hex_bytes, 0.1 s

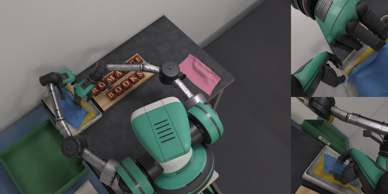R -368 1427 668, -21 96 -18, -75 -27 -60, 33, tips 15 23 124, 24 70 125, 6 70 125, -10 40 66, -21 39 59. L -464 1427 773, -33 93 15, -77 -18 -61, 32, tips 15 -23 124, 23 -71 125, 6 -71 125, -10 -40 66, -21 -40 59. Base. Camera 1520, -3 90 44, 100 4 0

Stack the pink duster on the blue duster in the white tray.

8008037D48217FE7FAA858008008008008008008008008008008008008008008007FF80D7E482480E7F7A9B800800800800800800800800800800800800800800800800800800
